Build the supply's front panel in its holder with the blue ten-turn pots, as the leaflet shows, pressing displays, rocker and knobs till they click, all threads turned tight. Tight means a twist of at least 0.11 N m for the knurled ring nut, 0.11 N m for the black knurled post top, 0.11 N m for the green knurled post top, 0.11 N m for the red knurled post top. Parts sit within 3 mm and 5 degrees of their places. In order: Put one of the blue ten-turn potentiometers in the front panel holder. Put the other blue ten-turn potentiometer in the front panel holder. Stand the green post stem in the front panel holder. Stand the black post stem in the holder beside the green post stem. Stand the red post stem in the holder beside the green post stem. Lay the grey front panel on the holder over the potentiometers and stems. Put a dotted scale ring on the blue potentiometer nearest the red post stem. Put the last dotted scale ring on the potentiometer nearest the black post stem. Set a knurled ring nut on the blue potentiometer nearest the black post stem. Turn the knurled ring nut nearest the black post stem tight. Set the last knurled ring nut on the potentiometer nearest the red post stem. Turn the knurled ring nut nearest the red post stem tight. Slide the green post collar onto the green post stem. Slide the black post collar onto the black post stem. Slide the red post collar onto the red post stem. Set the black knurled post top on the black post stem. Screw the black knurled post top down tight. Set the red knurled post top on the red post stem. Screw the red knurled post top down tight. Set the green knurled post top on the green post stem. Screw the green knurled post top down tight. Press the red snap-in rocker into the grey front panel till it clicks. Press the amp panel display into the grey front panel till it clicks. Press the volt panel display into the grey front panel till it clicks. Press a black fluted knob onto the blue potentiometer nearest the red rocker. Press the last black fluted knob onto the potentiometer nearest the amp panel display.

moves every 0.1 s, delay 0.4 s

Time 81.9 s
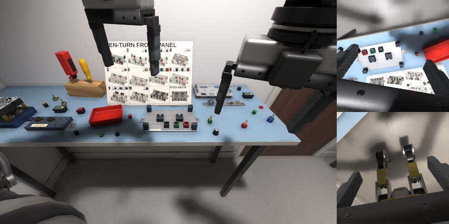C539 R539540295500600500592500461110e600503261 L479527320500600500408500539110e413483295 E524540

hold
R500498500 L500498500
R500492500e500492500 L500492500e500492500
R500483500e500483500 L500483500e500483500
R500477500e500478500 L500477500e500478500
R500474500e499477500 L500473500e501477499
R500476500e499478500 L500476500e501478499
R500479500e500479500 L500479500e500479500
R500479500e500479500 L500480500e500479500
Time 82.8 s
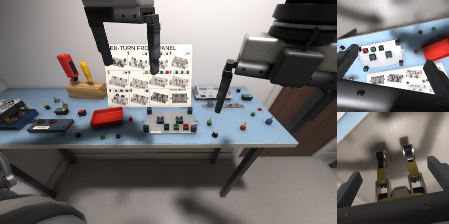C539 R539539295500600500592500461110e600503261 L479526320500600500408500539110e413484295 E524540

R500480500e500479500 L500480500e500479500
R500481500e500480500 L500481500e500480500
R500485500e501482500 L500484500e499482501
R500492500e501488500 L500492500e499487502
L500498500
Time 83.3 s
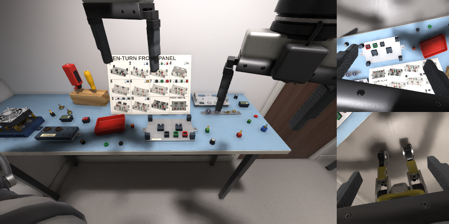C539 R539539295500600500592500461110e599503261 L479525320500600500408500539110e413484295 E524540

R500500500
hold
hold
hold
hold
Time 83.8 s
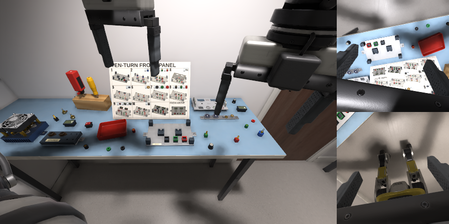C539 R539541295500600500592500461110e600503261 L479527320500600500408500539110e413483295 E524540

L498499501500499500500
L495499501501498500500
L493498502501498500500
L490497503501497500500e494499493
L487497504501496500500e492499490
L485496504502495499500e489500489
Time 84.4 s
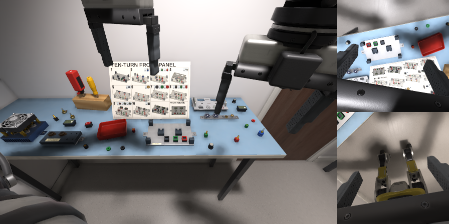C539 R539540295500600500592500461110e600503261 L478526320500600500407500538110e412484295 E524540

L482496504502494499500e487502488
L480496504502493499500e487503487
L478496504502492499500e486504486
L476496504502492499500e484505485
L474497502501492498500e483507485
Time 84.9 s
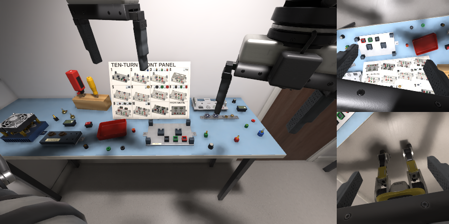C539 R539540295500600500592500461110e600502261 L470525322502600503404501529110e407484290 E524540

L474498501501492497500e482510484
L473499501500492497500e482512484
L473501500500492497500e482514485
L474503499500492496500e482516485
L475505498499493495500e483518486
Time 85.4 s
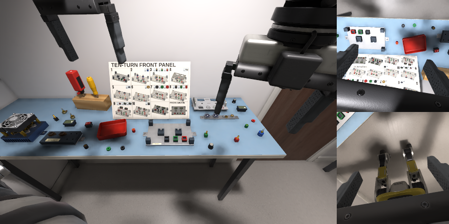C539 R539540295500600500592500461110e600502261 L457523324505600506401504514110e398488282 E524540

L477507498498494495500e484520488
L480509497498495495500e485521490
L483511497498496494500e486523492
L486512497498497494500e487525495
L489514497497498494500e489527498
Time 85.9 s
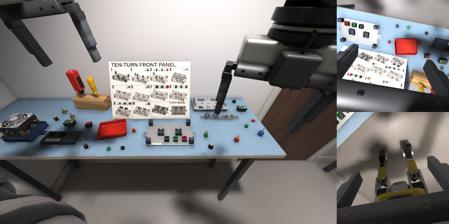C539 R539540295500600500592500461110e600502261 L443526323514599506401514501110e388497274 E524540

L493515497497499495500e492526501
L497514497497501495500e494525503
L500514498497503495500e496524506
L504514499497504496500e498522510
L507513499497505497500e499522512
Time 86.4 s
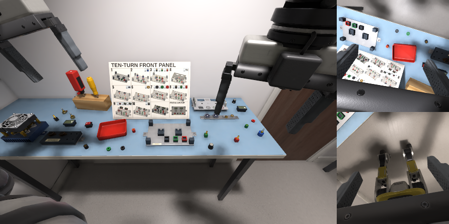C539 R539540295500600500592500461110e600502261 L437533321525597502403525496110e382512272 E524540

L509511499498506498500e501520514
L511510499498506498500e503517516
L512508500499507499500e504515518
L513506500500508501500e507511519
L514505499500508502500
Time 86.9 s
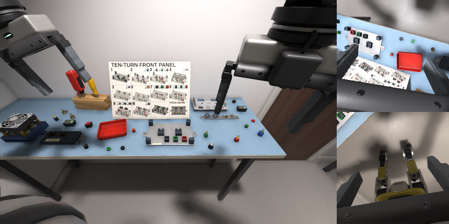C539 R539540295500600500592500461110e600502261 L440539320531595496405531503110e381524277 E524540

L514504499500508502500
L513502500501507503500e510502517
Re501498499 L512501500502507504500e509498516
Re500499499 L511500500502507505500e509495514
L509499500503507505500e510493513
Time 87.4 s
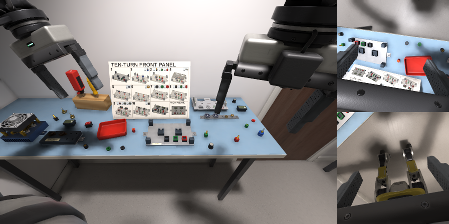C539 R539540295500600500592500461110e600502261 L448543320528595490406529518110e384529287 E524540

L508498500503506506500e509492512
L507498500503505506500e508492511
L506497500503504506500e507491509
L505497500503504505500e507489507
L504497500503504505500e506490506
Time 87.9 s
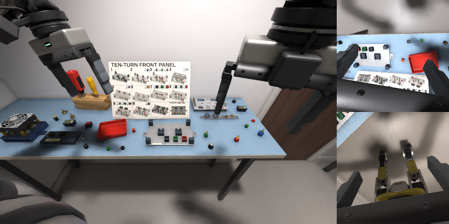C539 R539540295500600500592500461110e600502260 L453542320517598492406519530110e389527295 E524540

L503497500503503505500e506490505
L502497500502502505500
L501497500502502504500
L501497500502501503500e503491501
L500498500502501503500
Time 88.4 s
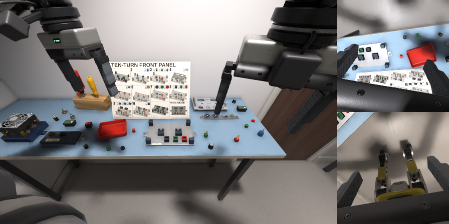C539 R539540295500600500592500461110e600502260 L455540320506600497407507537110e392521299 E524540

L500498500502501503500
hold
hold
hold
E497501
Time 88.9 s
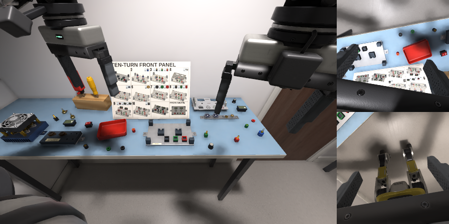C539 R539540295500600500592500461110e600502260 L455539320500600500408500539110e394518300 E524540

E479505
E451513
E424519
E415522
E428518
hold
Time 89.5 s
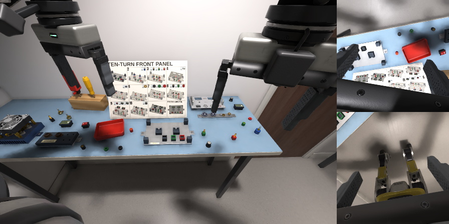C541 R531540300500600500596500472110e596501272 L445539315500600500404500528110e387517288 E517541

hold
hold
hold
hold
hold
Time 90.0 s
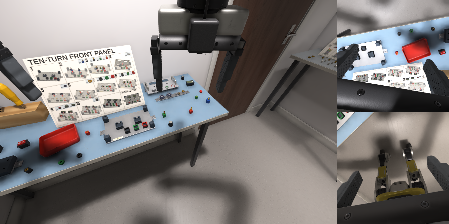C545 R509538306500600500600500501110e579500299 L423537296500600500400500499110e375516253 E500546

hold
B497500500
B488500500
B477500500
B473500500
B480500500
B493500502
B503500508
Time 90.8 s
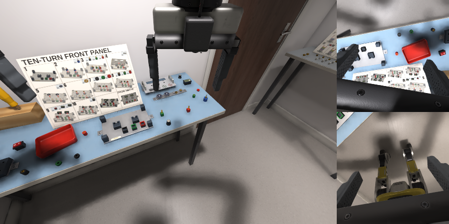C545 R509538306500600500600500501110e579500298 L423537295500600500400500499110e375516252 E500546

B507500517
B507500527
B508500536
R499500500 L499500499 B510501544
R499500501 B512501552
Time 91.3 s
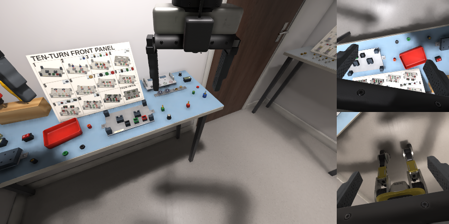C545 R509538306500600500600500501110e579500298 L423537295500600500400500499110e375516252 E500546

B514501559
B515501565
B516501570
B517501574
B518501578
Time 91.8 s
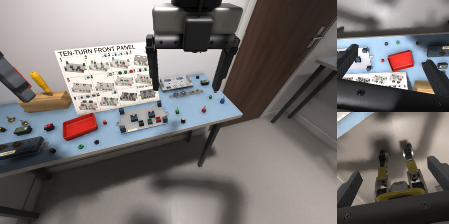C545 R509538306500600500600500501110e579500299 L423537295500600500400500499110e375516252 E500546

B519501580
B519501581
B519501581
B519502580
B519502578
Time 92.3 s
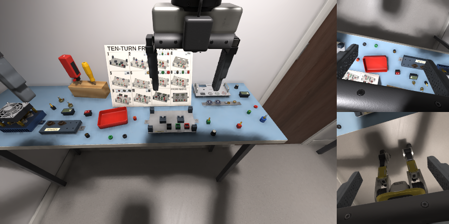C545 R509538306500600500600500501110e579500299 L423537295500600500400500499110e375516252 E500546

R499500500 B518501575
B516501570
B515501565
B514501559
B512500553
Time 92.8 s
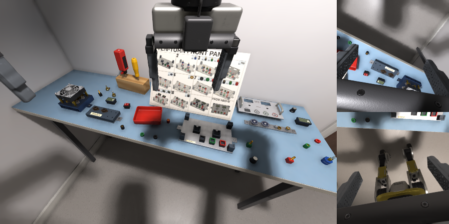C545 R509538306500600500600500501110e577500302 L423537295500600500400500499110e374516249 E500546

R501500500 B510500545
B509500537
B507500528
B504500519
R501500500 L501500500 B502500509
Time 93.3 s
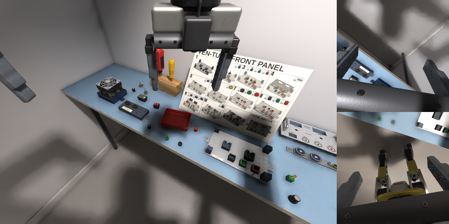C545 R509538306500600500600500501110e578500300 L423537295500600500400500499110e375516250 E500546

B502500498
R501500500 L501500501 B506500486
B511500473
L501500502 B517500460
R501501501 B522499449
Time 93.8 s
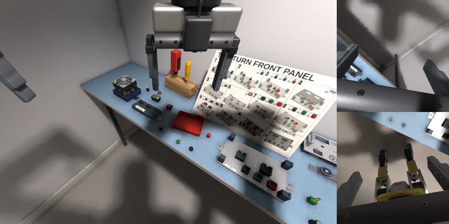C545 R509538306500600500600500501110e579500299 L423537295500600500400500499110e375516252 E500546

L501500501 B526499440
B529498432
R501500500 B531498427
B531498425
B531498426
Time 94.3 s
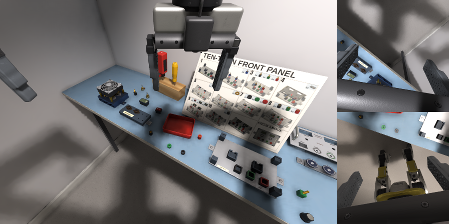C545 R509538306500600500600500501110e579500299 L423537296500600500400500499110e375516253 E500546

B530498428
B528498433
B524498441
B520499451
B516500463
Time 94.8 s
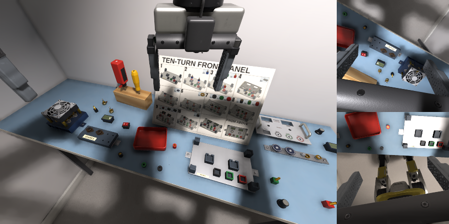C545 R509538306500600500600500501110e582500298 L423537296500600500400500499110e376515258 E500546

B511500476
L499500499 B505500489
R499499499
hold
hold
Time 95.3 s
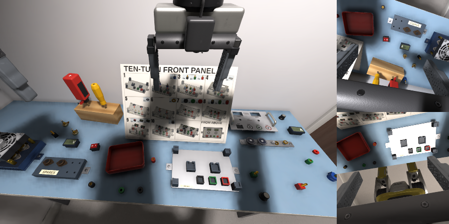C545 R509538306500600500600500501110e579500298 L423537295500600500400500499110e375515252 E500546

hold
L500500500
hold
hold
hold
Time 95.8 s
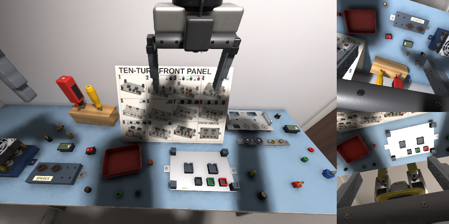C545 R509538306500600500600500501110e579500299 L423537295500600500400500499110e375516252 E500546

R509498499500510500460
R520497498500520500460
R536506496500530500460
R549517494500537500465
R556525493500539500500e553513471
R557528493500538500500e552516465
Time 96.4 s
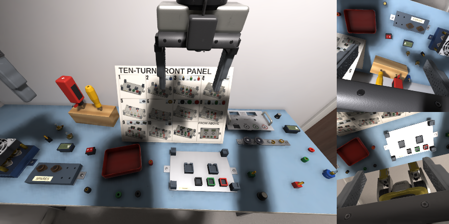C545 R513538306500600500599500487070e583500297 L423537295500600500400500499110e375516252 E500546

R556528493499538500500
R556528493499537500500
R556529493500537499500
R556529493500537499500
R555528493500537500500
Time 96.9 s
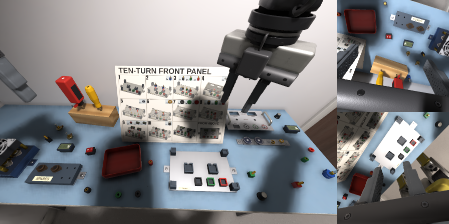C545 R542550303499600500566500425035e610508281 L423537295500600500400500499110e375516252 E500546

R556528493500537500500
R556528493500537499500
R556529493499537499500
R556529494500536499500
R556528494500536499500
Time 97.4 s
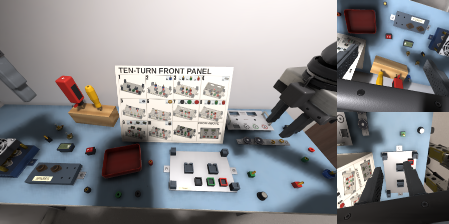C545 R573566299499600500502500400035e628523254 L423537295500600500400500499110e375516252 E500546

R557528493500537500500e498512463
R556529493500537500500e496511470
R556529494500537499500e497508476
R556529495500537499500e497505483
R554531494500537499500
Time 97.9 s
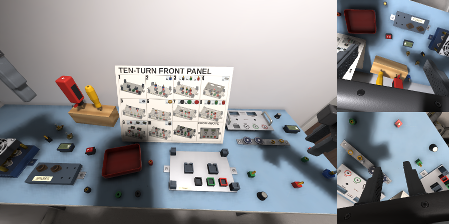C545 R603581296499600500437499422035e631532229 L423537295500600500400500499110e375516252 E500546

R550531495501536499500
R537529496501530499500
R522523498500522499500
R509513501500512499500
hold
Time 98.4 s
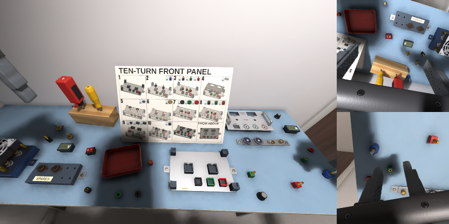C545 R635600292500600500401500487035e630535221 L423538295500600500400500499110e375516252 E500546

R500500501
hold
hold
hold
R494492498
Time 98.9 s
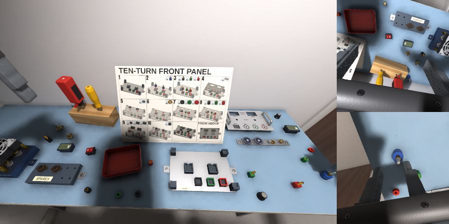C545 R639605292500600500400500502035e630535222 L423538295500600500400500499110e375516252 E500546

R486485495
R474489490
R465498487500499501500e496505484
R471508489
R484513494
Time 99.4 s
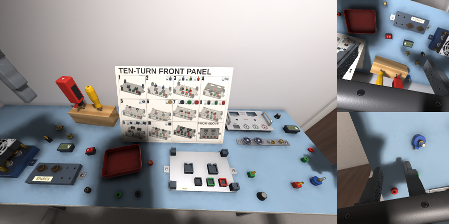C545 R634601290501600500400501502035e630535220 L423538295500600500400500499110e375516252 E500546

R494510498
R498504500
hold
hold
R499502499501506500500
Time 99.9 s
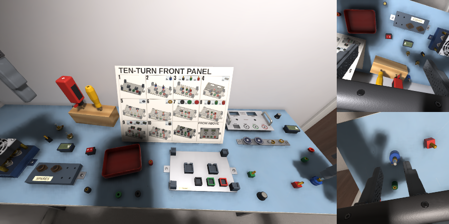C545 R624605286500600500400500501035e629536216 L423537295500600500400500499110e375516252 E500546

R499506499501512500500
R499516499500512500500
R499525500500508500500
R500524500
R500517500e501502505
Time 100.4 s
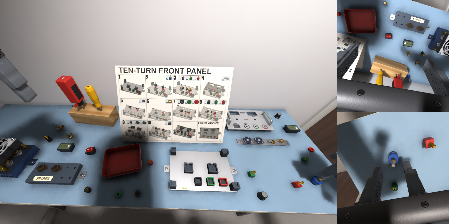C545 R624606286500600501400500510035e629536215 L423537295500600500400500499110e375516252 E500546

R500509500
R500502500500500500465
R500500500
hold
hold
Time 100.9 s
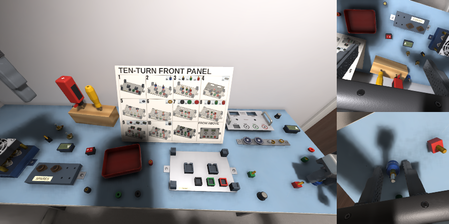C545 R623616286500600500401500517035e629535219 L423537295500600500400500499110e375516252 E500546

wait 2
R499485500500499500500 L498497501500490500465
R494470501500497500500 L495495503501479499460e499497495
R477462503500493500500 L489499506502469499460e498499492
R459464505500490500500 L484505509502461498460e496506490
R446475506500490500500 L480509511502457498500e496509490
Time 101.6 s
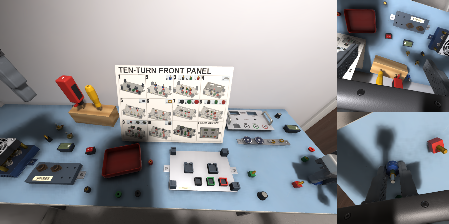C545 R623612286500600501401500516021e629535218 L422536296500600500401500488110e375515252 E500546

R438488507499490500500 L479512512502457498500e496509489
R435496507499490500500 L479514512502457497460
R434499508500491501500 L477516512501457497465
R433501507500492501500 L476517513501457496500
R433501507500492501500 L477518513502457496500
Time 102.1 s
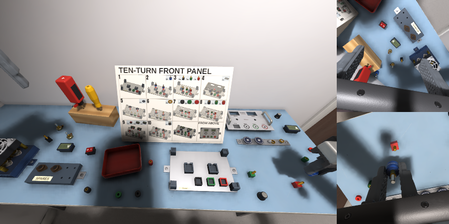C545 R601598288500600501400500500021e630534223 L414539300502600504429504430070e373518247 E500546

R434501508500491501500e482486579 L477518513501456496500e499507494
R434503508500491501500e470486582 L476518513501456495500
R436509508500491500500 L477518514501457495500
R441516506500490501500 L477519514501457495500
R458521505500492501500 L479518515501457494500
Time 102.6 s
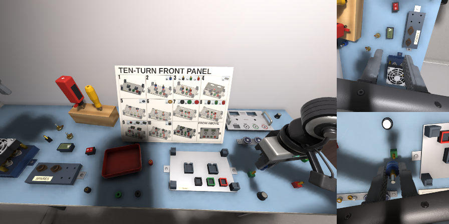C545 R562599292501600501402501481021e627529259 L400550308504600509512509401035e372524242 E500546

R477524503500494501500 L481518515500457494500
R490516501 L484517516500457493500
L485518517500458493500
R500501501 L486518518500458493500
L488518520500457492500
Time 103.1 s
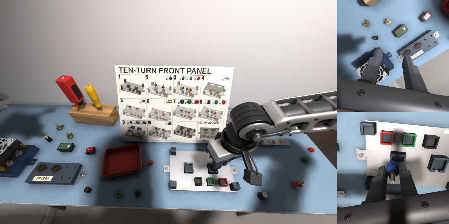C545 R540607294501600500405501468021e608530288 L390559315506599513576504435035e372527240 E500546

L490518521500457492500
L491519521500457492500e503495510
L493518523499457491500
L495517524499458490500
L497519524499458490500
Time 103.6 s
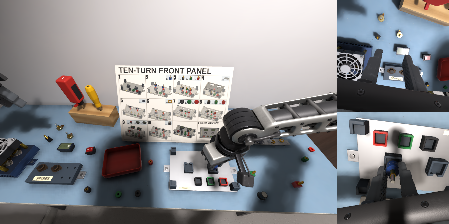C545 R539609294500600500405500468021e607531289 L382570326507598518598489518035e372527244 E500546

L498519525499458490500
L500518526499458490500e507497521
L501518527499458489500e508496522
L500518527499458489500
L500519526498458488500
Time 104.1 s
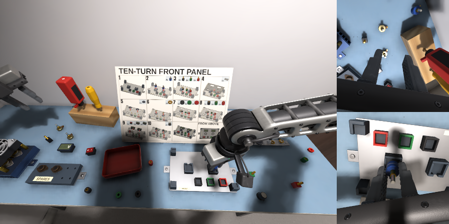C545 R539609294500600500405500468021e607531289 L380580338509597522559477577035e374526253 E500546

L501519526498458488500
L501519526498458488500
L501520525498458487500
L501520524498459486500
L501520523498460486500
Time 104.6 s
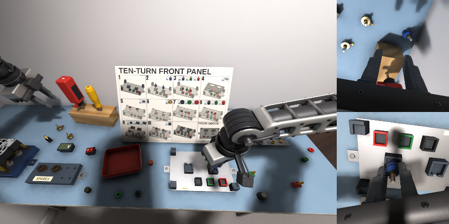C545 R539609294500600500405500468021e607531289 L380591354511596527473476593035e379526266 E500546

L500520520498461487500
L500517513498468490500
L500513507499478493500
L500507503499489496500
hold
